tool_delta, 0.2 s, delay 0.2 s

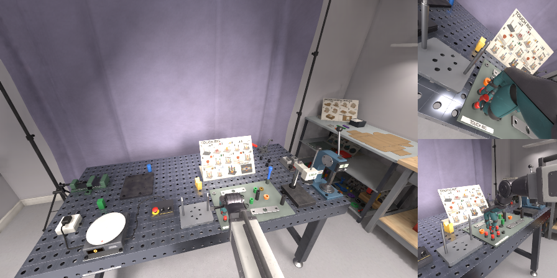R 79 776 619, 1 100 0, -10 0 99, 9, tips 15 35 122, 24 60 122, 6 59 122, -8 29 64, -17 31 56. Base. Camera 1720, 0 47 88, 100 0 0

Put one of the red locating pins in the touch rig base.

R592498512500501500491t502515494i498492498m500493497r500500499l501500501
